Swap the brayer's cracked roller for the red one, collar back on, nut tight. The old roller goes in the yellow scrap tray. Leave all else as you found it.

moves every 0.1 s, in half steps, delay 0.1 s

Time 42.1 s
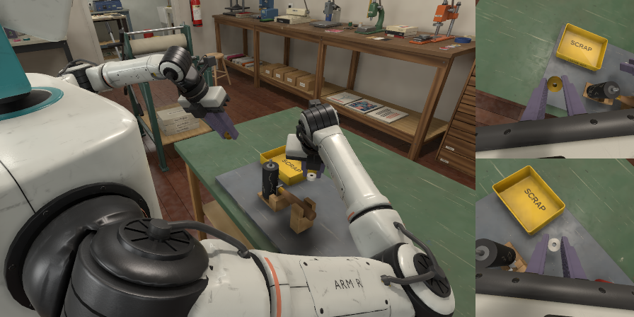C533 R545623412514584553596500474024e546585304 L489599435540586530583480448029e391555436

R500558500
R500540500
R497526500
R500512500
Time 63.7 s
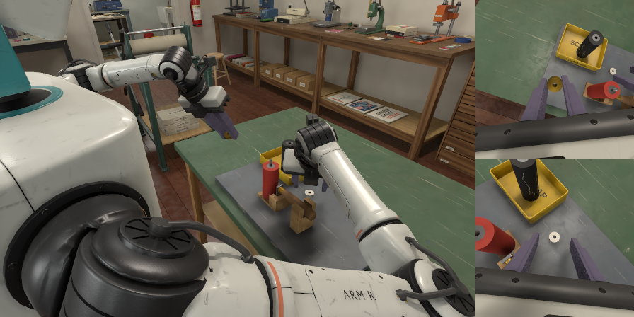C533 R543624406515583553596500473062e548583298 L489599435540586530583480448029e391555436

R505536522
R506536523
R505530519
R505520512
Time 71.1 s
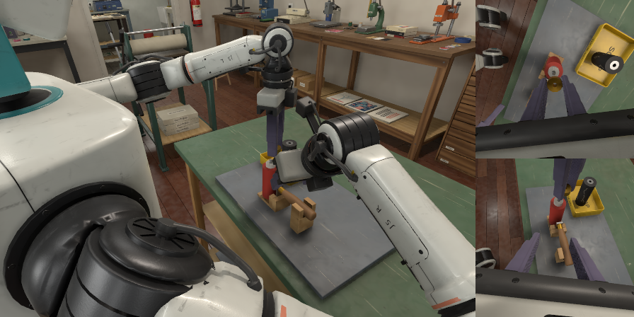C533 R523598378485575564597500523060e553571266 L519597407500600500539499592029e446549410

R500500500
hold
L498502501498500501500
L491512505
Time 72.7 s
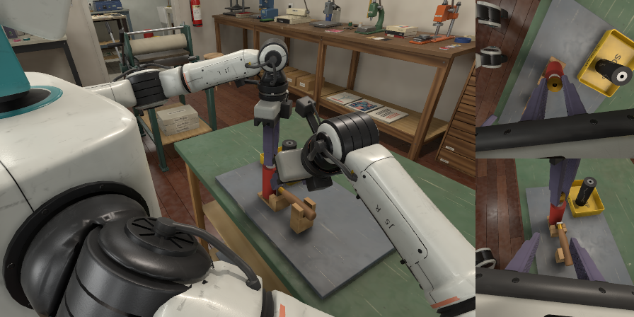C533 R523598378485575564597500523060e553571266 L516605409500600500541500591029e443554413

L500502500500616500500
L502502499500618500500
L502502499500618500500
L500502500500618500500
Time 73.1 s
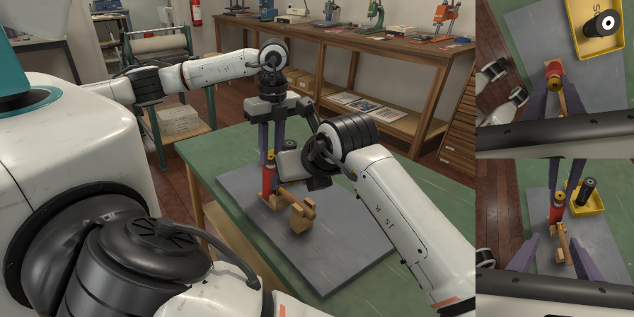C533 R523598378485575564597500523060e553572266 L516605409500600500596500528029e443552413

L500502500500618500500
L500502500500618500500
L500502500500618500500e500502500
Re498506501 L500502500500618500500
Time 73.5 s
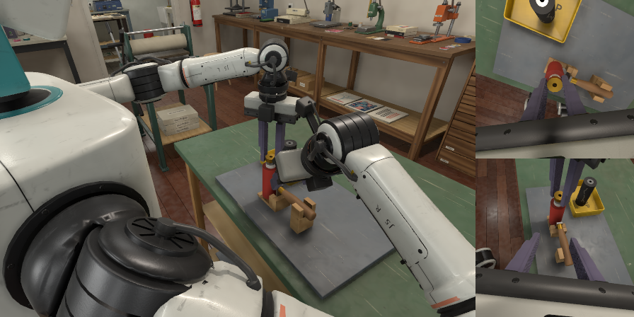C533 R523598378485575564597500523060e553571266 L516605409500600500576500435029e442551413

L500502500500618500500
L500502500500618500500
L500502500500618500500
L500502500500618500500
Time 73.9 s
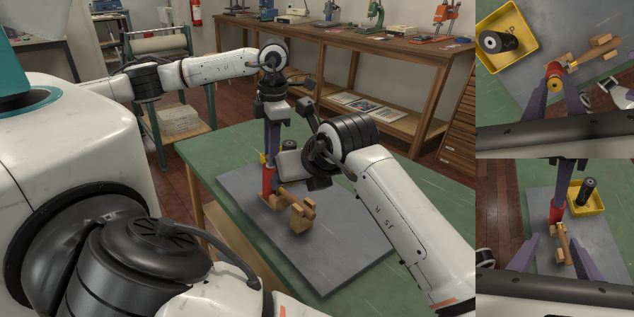C533 R523598378485575564597500523060e553572266 L516605409500600500497500400029e442550414

L500502500500618500500
L500502500500618500500
L500502500500618500500
L500502500500618500500
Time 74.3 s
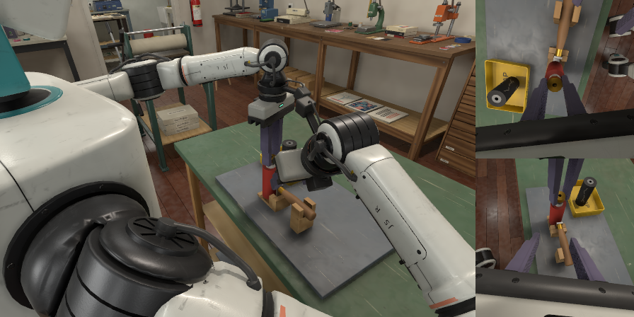C533 R523598378485575564597500523060e553572266 L516605409500600500428500431029e442549414

L500502500500618500500
L500502500500618500500
L500502500500618500500
L500502500500618500500
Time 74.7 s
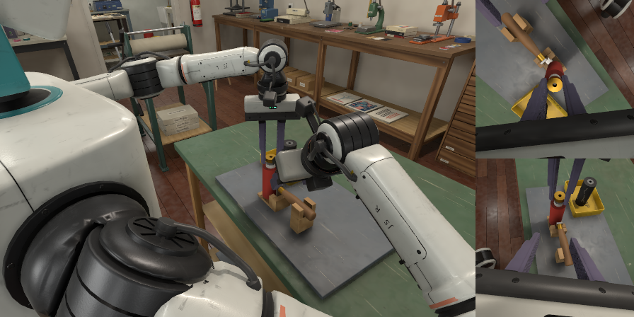C533 R523598378485575564597500523060e553572266 L516605409500600500401500512029e442548414

L500502500500618500500
L501502502500618500500
L501502502500618500500
L500502500500610500513
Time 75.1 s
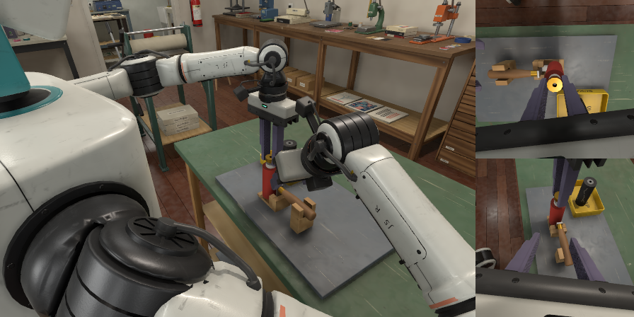C533 R523598378485575564597500523060e553572266 L516605409500600500446500584029e441547414

L500502500500568500500
L500502500500524500500
L500502500500504500500
hold
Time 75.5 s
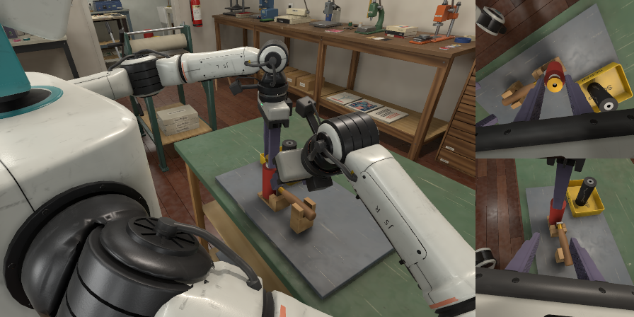C533 R523598378485575564597500523060e553572266 L516605409500600500485500599042e441547414

hold
L500500500500452500500e500508500
L500500500500402500500
L502500499500384500500
L502498499500384500500
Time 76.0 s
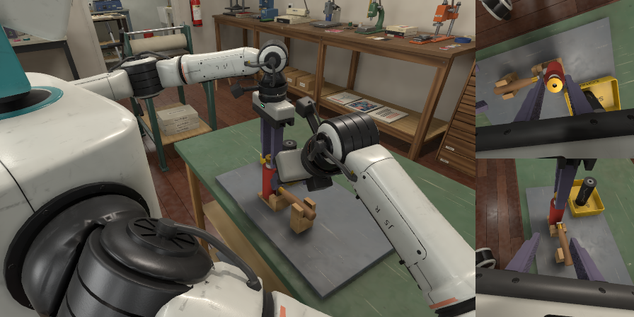C533 R523598378485576564597500523060e553572266 L516605409500600500452500588042e441548414

L500500500500384500500
L500500500500384500500
L500500500500384500500
L500500500500384500500
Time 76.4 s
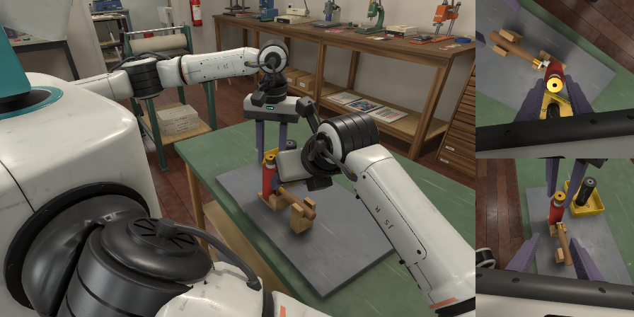C533 R523598378485575564597500523060e553572266 L516605409500600500402500520042e442548414

L500500500500384500500
L500498500500384500500e502510499
L500498500500384500500
L500500500500384500500
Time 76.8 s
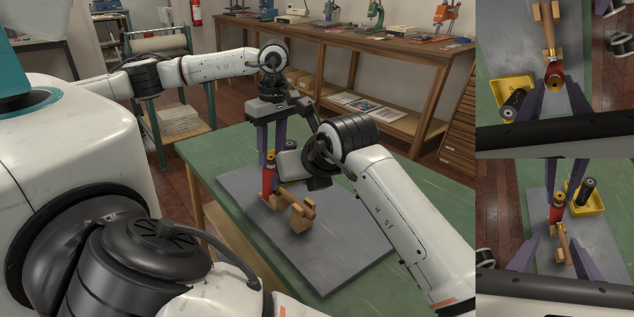C533 R523599378485575564597500523060e553573267 L516605409500600500429500429042e442550414

L500500500500384500500
L500500500500384500500
L500500500500384500500
L500500500500384500500
